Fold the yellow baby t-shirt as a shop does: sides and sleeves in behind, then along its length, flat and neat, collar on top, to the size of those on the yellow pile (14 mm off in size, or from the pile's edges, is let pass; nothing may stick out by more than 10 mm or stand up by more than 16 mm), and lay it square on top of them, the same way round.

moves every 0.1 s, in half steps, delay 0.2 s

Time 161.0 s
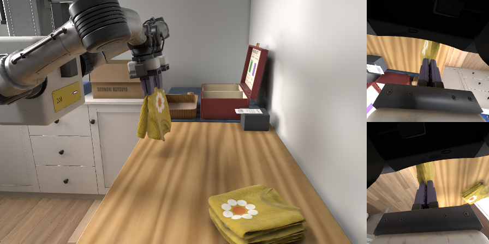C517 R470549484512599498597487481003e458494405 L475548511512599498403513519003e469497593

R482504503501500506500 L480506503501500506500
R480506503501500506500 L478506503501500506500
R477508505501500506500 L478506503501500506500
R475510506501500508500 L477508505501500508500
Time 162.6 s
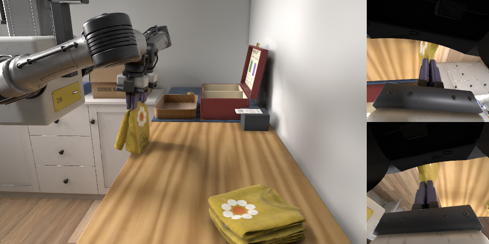C517 R457563487487599503597513482003e463506405 L462563513487599502403487518003e472508593

R559514489501500510500 L557514490501500510500
R557518488501502510500 L557518490501500510500
R555522490501500510500 L555522490501500510500e511518478
R553528490501500510500e507524503 L555528490501500510500e512520472
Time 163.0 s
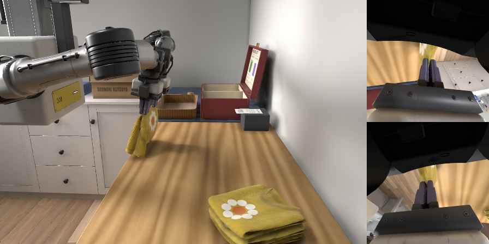C517 R468566485479598504596521482003e464512403 L473566511479598504404479518003e475513590

R551532491501500510500e507524507 L551532491501500510500
R547536491501500510500 L547536491501500510500
R543538492501500510500 L543538492501500510500
R539540492503500510500 L540540494503500510500
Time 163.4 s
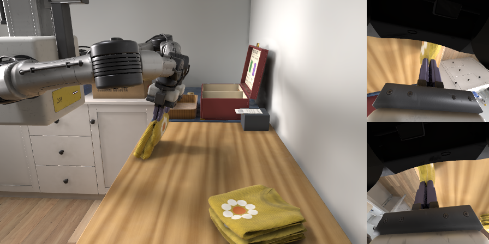C517 R479572483472596505594528482003e465518405 L484572509472596505406471518003e477518584

R535542493503500508500 L535542493503500508500
R531542493501500508500 L531542493501500508500
R526540496501500508500 L526540496501500508500
R522538497501500506500 L522538497501500506500
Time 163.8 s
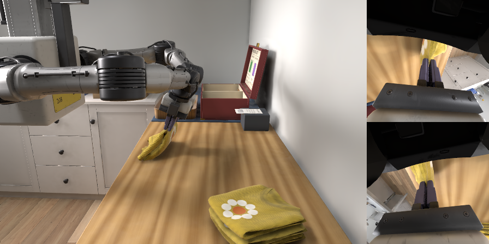C517 R487581481466594507592535483003e467525407 L492581507465594507408465517003e479525579

R518538497501500506500e506520511 L518538495501500506500e503518481
R514536496501500506500 L514536496501500506500
R512532498501500504500 L512532498501500504500
R510530499501500504500 L510528499501500504500
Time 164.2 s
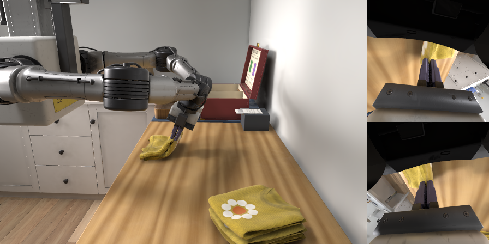C517 R492589481461592507590540483003e468530410 L497589507460592507410460517003e480529575

R510526499 L510526499
R510522497 L510524499
R508518497 L508518499
R506518499 L506516499
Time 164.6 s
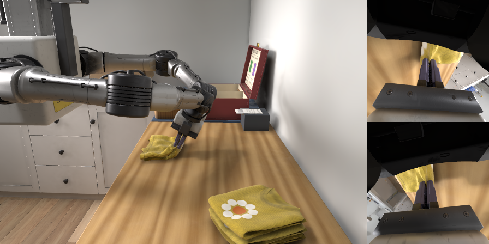C517 R494595480459591508589542483003e468534411 L499595506458591508411458517003e480533572

R506514499 L504514499
R504512499 L504514499
R504510499 L504510499
R504510499 L504510499
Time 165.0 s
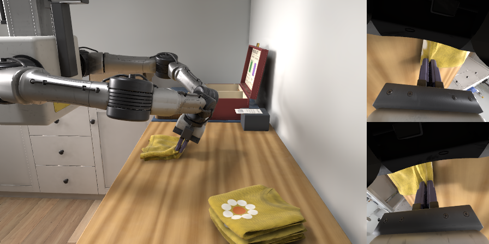C517 R495598480459591508589542483003e468536412 L500598506458591507411458517003e481535571

R504508499 L504508499
R502508500 L502508500
L502506500
hold
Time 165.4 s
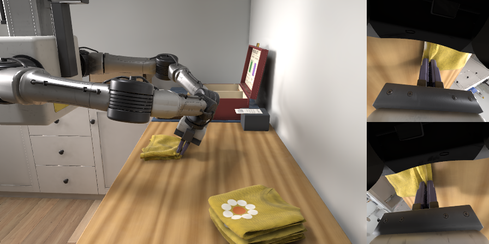C517 R496600480459591508589542483003e469537413 L501600506458591508411458517003e481536570

hold
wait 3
R500500500500500500517 L500502500500500500517
hold
hold
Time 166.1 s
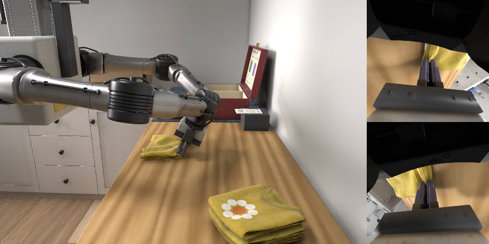C517 R496600480459591508589542483003e469537413 L501600506458591508411457517003e481537570

hold
hold
hold
R502500500
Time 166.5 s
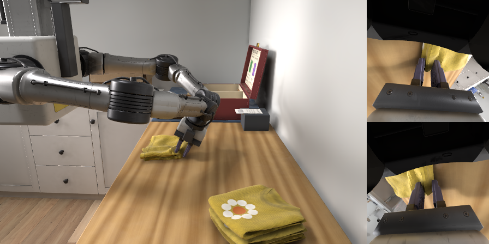C517 R496600480459591508589542483020e469537413 L501600506458591508411457517020e481537570

R504498499 L504498499
R508496499 L508496499500500498500
R510494499500500498500 L510494499
R512492496499500496503 L512492498499500496503
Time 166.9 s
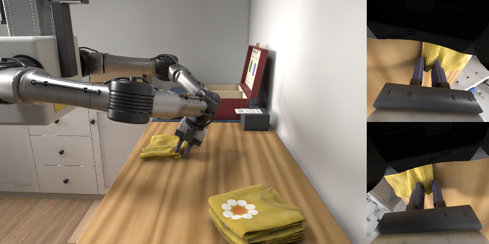C517 R497600480459591508589542483020e469537413 L502600506459591508411458517020e481537570

R512488496 L512488498
R510482499499500494506 L510480497499500494506
R504472499499500490500e499468492 L504470499499500490500
R492462501498500484504e496460484 L492462501498500484504e500462524
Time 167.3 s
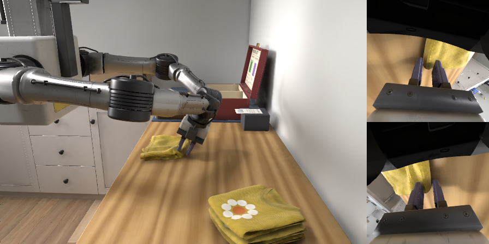C517 R499597479461592507590539483026e469536413 L504598505461592507410460517026e481535569

R478454503495500480500e493456477 L479454505497500480500e494454539
R461456508495500477500e490454471 L460456506495500477500e491452546
R445466508496500474500e488458471 L443466508494500475500
R430478508496500474500e485460470 L430478508494500475500
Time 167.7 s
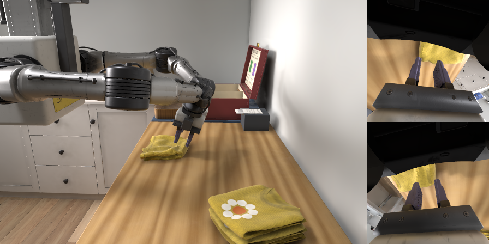C517 R495589480475597504595526482030e467526408 L500589506474597505405474518030e480526577

R420486508494500475500 L423486509494500475500
R423492509495500477500 L423492509497500476500
R433498510497500480500 L432498508497500478500
R446504506497500482500 L446504506497500482500
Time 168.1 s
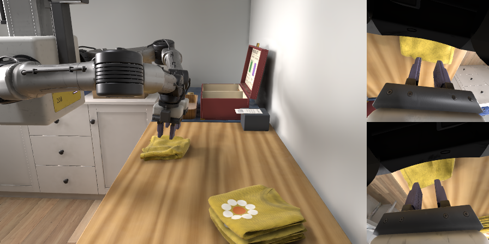C517 R480585482493600501598507482030e465519404 L485585508493600501402493519030e477520586

R458506502498500486500 L458506504496500486500
R466506503498500488500 L466506505497500490500
R474506504499500492500 L474506504499500492500
R482506505497500494500 L482506503499500494500
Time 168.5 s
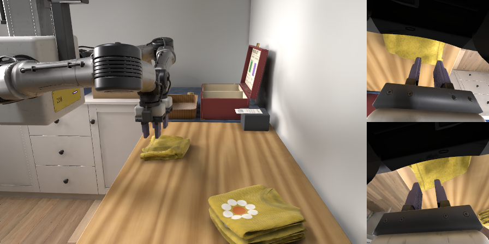C517 R470586483505600500598495481030e465517404 L475586509504600499402505518030e476519588

R488506502497500496500 L488506500499500494500
R490504501499500496500e501492508 L492504501
Re500496502 L494502501
hold
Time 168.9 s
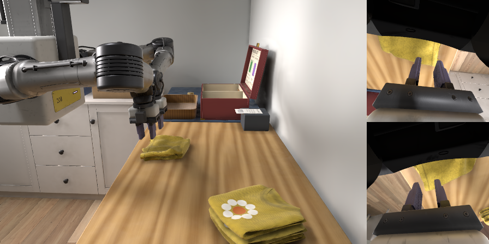C517 R467587483508600498598491481030e466517406 L472587509509600498402509518030e476519588

hold
hold
R498502500500500498500 L498502500500500498500
R496504503499500494500 L494504503499500494500
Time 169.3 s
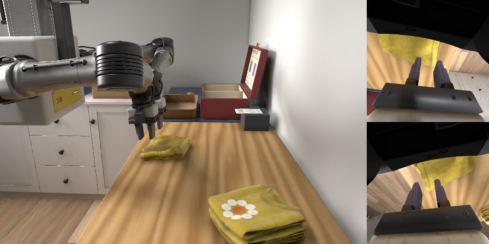C517 R467587483509600498598491481030e466517406 L472587509508600498402509518030e476519589

R493504505499500492500 L490506503499500490500
R491506507498500488500 L489506506498500488500
R489508508496500484500 L487508508498500484500
R487512508495500480500 L483510511497500480500
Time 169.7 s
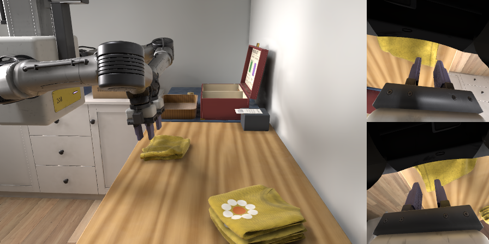C517 R466588484515599498597485481030e466517408 L470588510515599497403515518030e476519589

R487514508495500477500 L481514511497500476500e502506498
R487516510494500473497 L481516511494500473497e503506493
R491516509493500469500 L485516510493500469500e505514491
R493518509495500464500 L489518510493500467500
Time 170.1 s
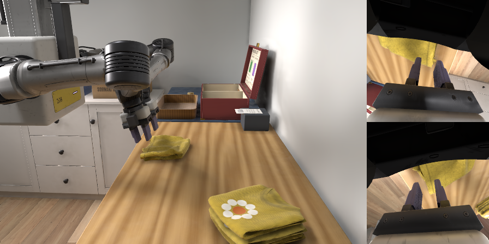C517 R463591486531595494593469482030e469517415 L467591512531595494407531517030e476521588

R497520505495500464500 L493520505495500464500
R500516502493500467500 L498516502495500466500
R504516499494500475500e508510543 L504516499494500475500
R508516499497500480500 L508516501495500480500
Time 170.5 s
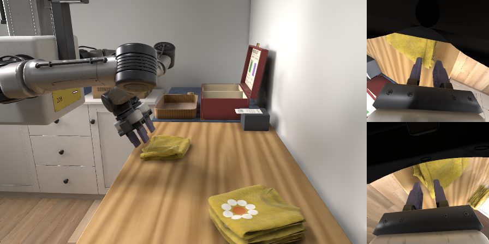C517 R462595487553584490583446484027e472520427 L465595514553584490417554516027e478527585

R510514499498500486500 L508514499498500484500
R508512499496500488500 L508512497498500488500
R508508499497500492500 L508510497499500492500
R508506499499500494500 L508506501499500494500
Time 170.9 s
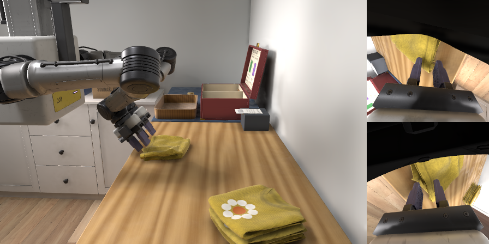C517 R464598487563577488576436486027e473522432 L467598513563577488424564514027e478532583

R508504497499500494500 L508504499499500494500
R506504497 L506504497
hold
hold
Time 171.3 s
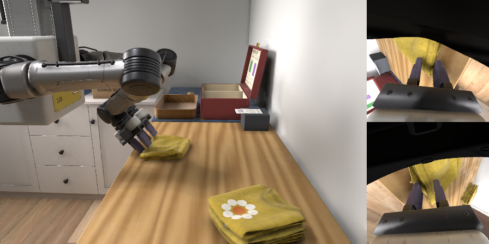C517 R465599486566574488573433486027e473523433 L468599513566574488427567514027e478533582

hold
R504500499 L506500499
R510500499 L510500499
R514500498 L512500498
R512502498 L512500498
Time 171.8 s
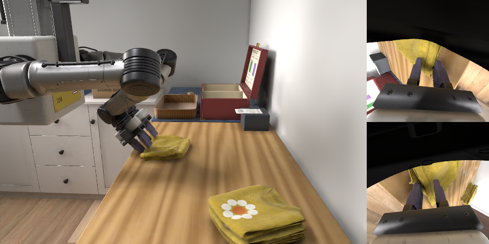C517 R466599486566574488573433486027e473523432 L469599513566575488427567514027e478533583

R510502499 L512500498
R508500499500500500496 L510500499500500500493
R508498499 L506500499
R504500499500500500491 L504500499500500500490
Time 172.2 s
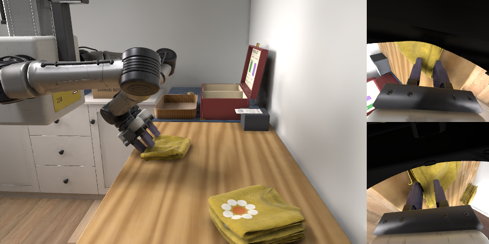C517 R469599486566574487573433486027e473523431 L471599512566575488427567514027e478532583

R500502500 L500502500
R496504501500500500490 L498504500
R496504501 L494504501500500500490
R496504501500500500495 L494504501
